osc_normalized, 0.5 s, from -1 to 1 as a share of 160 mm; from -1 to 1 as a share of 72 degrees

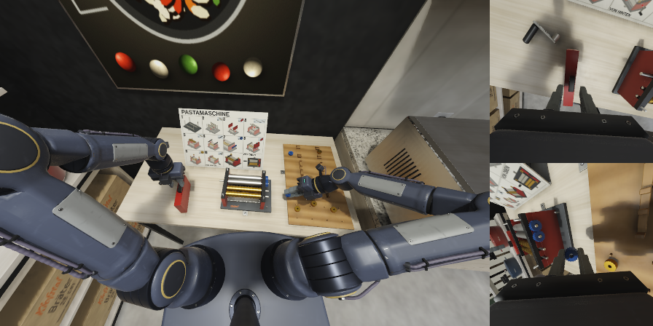R 334 -217 931, 13 67 -73, -19 -71 -68, 24. L 375 257 995, 0 0 -100, 2 -100 0, 32. Base. Head -3 55. Camera 44 -5 1595, 57 -3 -82, -6 -100 0

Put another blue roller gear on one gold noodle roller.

[0.032, 0.169, 0.089, 0.265, -0.063, 0.020, 0.99, 0.000, 0.000, 0.000, 0.000, 0.000, 0.000, 0.42, 0.000, 0.000, 0.000, 0.000, 0.000]
